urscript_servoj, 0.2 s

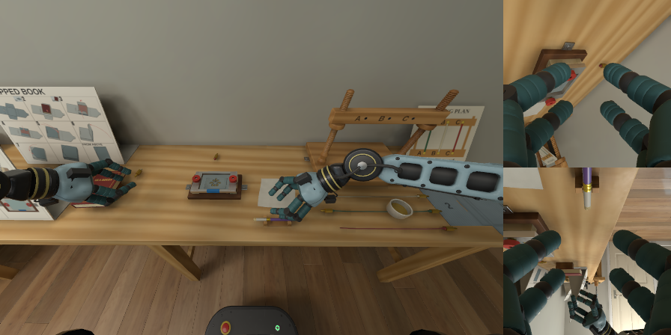R joints 113 64 -121 127 -55 39 41, 382 -73 933, 0 71 -71, -100 0 0, 40, tips 19 -28 131, 19 28 131, -19 28 131, -19 -28 131. L joints 85 113 -83 132 104 -47 -142, 421 349 980, 61 -35 -71, 77 47 42, 25, tips 18 20 131, 19 -21 131, -19 -20 131, -19 20 131. Torso joints 633. Base. Head 0 46. Camera 132 1 1335, 69 0 -72, 0 -100 0
servoj([1.9702, 1.1098, -2.1168, 2.2108, -0.9575, 0.6880, 0.7145]) # right
rq_move(164) # right
set_thumb([0.019, -0.028, 0.131]) # right
set_index([0.019, 0.028, 0.131]) # right
set_middle([-0.019, 0.028, 0.131]) # right
set_ring([-0.019, -0.028, 0.131]) # right
servoj([1.4782, 1.9742, -1.4403, 2.3064, 1.8122, -0.8170, -2.4824]) # left
rq_move(198) # left
set_thumb([0.018, 0.020, 0.131]) # left
set_index([0.019, -0.021, 0.131]) # left
set_middle([-0.019, -0.020, 0.131]) # left
set_ring([-0.019, 0.020, 0.131]) # left
set_torso([0.633])
set_base([0.000, 0.000, 0.0000])
set_head([0.0009, 0.8013])

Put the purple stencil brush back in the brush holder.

servoj([2.0267, 1.1240, -2.0643, 2.2145, -0.9085, 0.7614, 0.7501]) # right
rq_move(163) # right
set_thumb([0.019, -0.029, 0.131]) # right
set_middle([-0.019, 0.027, 0.131]) # right
servoj([1.4780, 1.9734, -1.4397, 2.3063, 1.8112, -0.8175, -2.4809]) # left
set_index([0.019, -0.021, 0.132]) # left
